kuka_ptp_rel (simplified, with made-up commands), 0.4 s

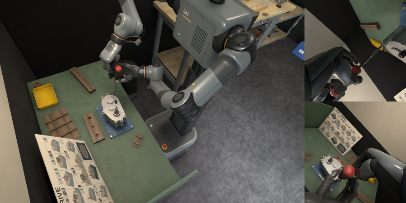R joints 49 76 -65 142 38 -65 70, 472 -113 1149, 0 0 -100, 95 30 0, 0, tips 16 54 115, 24 52 122, 6 41 117, -14 43 56. L joints 63 24 -112 103 -41 -77 25, 468 -113 1085, 99 11 0, -11 98 15, 41, tips 16 -17 124, 26 -73 125, 6 -74 125, -15 -74 121. Torso joints 844. Base. Camera 682 495 1807, -36 -45 -82, -86 50 10

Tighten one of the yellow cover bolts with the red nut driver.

R: PTP_REL {A1 -0.06, A2 0.10, A3 0.02, A4 -0.04, A5 0.03, A6 0.15, A7 -0.06}
R: GRIP(33.7)
R: SET_thumb({thumb_x -6.5, thumb_y -48.8, thumb_z 15.7})
R: SET_index({index_x 3.9, index_y 41.6, index_z 8.1})
R: SET_middle({middle_x 0.0, middle_y 39.4, middle_z 8.1})
R: SET_ring({ring_x 0.0, ring_y -3.0, ring_z 6.1})
L: PTP_REL {A1 0.01, A2 -0.10, A3 0.02, A4 -0.11, A5 0.07, A6 0.04, A7 -0.01}
L: GRIP(38.6)
L: SET_thumb({thumb_x 0.0, thumb_y -1.8, thumb_z 0.1})
